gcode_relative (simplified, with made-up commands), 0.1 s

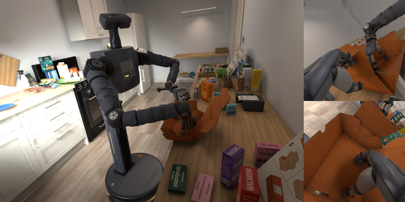R 542 -85 876, 1 2 -100, -14 99 2, 89, tips 15 -5 124, 21 99 125, 4 99 125, -13 99 122, -28 99 105. L 457 75 968, 55 -45 -71, -55 45 -71, 52, tips 15 -13 125, 21 -79 125, 4 -81 125, -13 -81 122, -28 -83 109. Base. Camera 842 -834 1401, -52 77 -38, 85 52 -10

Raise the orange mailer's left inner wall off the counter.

T1 G91 G1 X-0.1 Y0.1 Z1.1 A0.0 B0.0 C0.0 S74.2
T2 G91 G1 X-3.2 Y12.1 Z0.0 A0.4 B0.8 C0.2 S51.9
